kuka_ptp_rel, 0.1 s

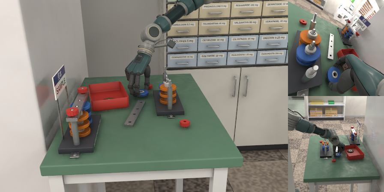R joints 70 36 -103 72 109 -30 -42, 592 -86 23, -2 0 -100, 46 89 -1, 48, tips 15 14 124, 24 77 126, 6 78 125, -10 41 59, -21 40 53. Torso joints 826. Camera 451 920 406, 12 -92 -37, -99 -12 -3

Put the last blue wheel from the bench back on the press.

PTP_REL {A1 4.53, A2 1.37, A3 -3.95, A4 5.39, A5 -4.78, A6 1.80, A7 9.88}
GRIP(33.2)
